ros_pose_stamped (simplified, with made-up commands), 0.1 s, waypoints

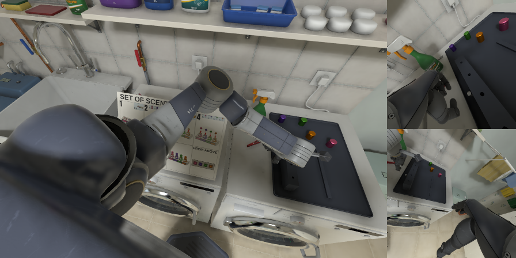R 344 -343 254, 0 0 -100, 100 0 0, 96, tips 15 -12 123, 21 106 124, 4 106 125, -13 107 122, -28 104 102. L 570 11 56, 0 0 -100, -89 -45 0, 13, tips 18 -27 106, 17 -67 108, 6 -43 74, -10 -40 66, -21 -39 60. Base. Head 39 52. Camera 92 46 675, 48 39 -79, 63 -78 0
right_pose: {position: {x: 0.3442, y: -0.3431, z: 0.2545}, orientation: {x: -0.707, y: -0.707, z: 0.000, w: 0.001}}
right_gripper: {position: 0.0960}
right_thumb: {thumb_x: 0.0150, thumb_y: -0.0121, thumb_z: 0.1231}
right_index: {index_x: 0.0211, index_y: 0.1057, index_z: 0.1242}
right_middle: {middle_x: 0.0040, middle_y: 0.1063, middle_z: 0.1253}
right_ring: {ring_x: -0.0125, ring_y: 0.1067, ring_z: 0.1216}
right_little: {little_x: -0.0281, little_y: 0.1044, little_z: 0.1022}
left_pose: {position: {x: 0.5699, y: 0.0107, z: 0.0563}, orientation: {x: -0.853, y: 0.523, z: 0.000, w: 0.000}}
left_gripper: {position: 0.0126}
left_thumb: {thumb_x: 0.0175, thumb_y: -0.0273, thumb_z: 0.1062}
left_index: {index_x: 0.0173, index_y: -0.0665, index_z: 0.1076}
left_middle: {middle_x: 0.0065, middle_y: -0.0433, middle_z: 0.0744}
left_ring: {ring_x: -0.0097, ring_y: -0.0400, ring_z: 0.0663}
left_little: {little_x: -0.0213, little_y: -0.0389, little_z: 0.0597}
base: {forward: 0.0000, left: 0.0000, turn_left: 0.000}
head: {pan: 0.681, tilt: 0.906}

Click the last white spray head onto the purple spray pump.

right_pose: {position: {x: 0.3443, y: -0.3428, z: 0.2546}, orientation: {x: -0.707, y: -0.707, z: 0.000, w: 0.001}}
right_thumb: {thumb_x: 0.0149, thumb_y: -0.0120, thumb_z: 0.1231}
left_pose: {position: {x: 0.5744, y: -0.0002, z: 0.0470}, orientation: {x: -0.854, y: 0.520, z: 0.000, w: 0.000}}
left_gripper: {position: 0.0137}
left_thumb: {thumb_x: 0.0167, thumb_y: -0.0257, thumb_z: 0.1062}
left_index: {index_x: 0.0173, index_y: -0.0667, index_z: 0.1076}
left_middle: {middle_x: 0.0057, middle_y: -0.0434, middle_z: 0.0744}
left_ring: {ring_x: -0.0097, ring_y: -0.0400, ring_z: 0.0664}
left_little: {little_x: -0.0209, little_y: -0.0391, little_z: 0.0585}
base: {forward: 0.0003, left: -0.0008, turn_left: 0.000}
head: {pan: 0.677, tilt: 0.906}
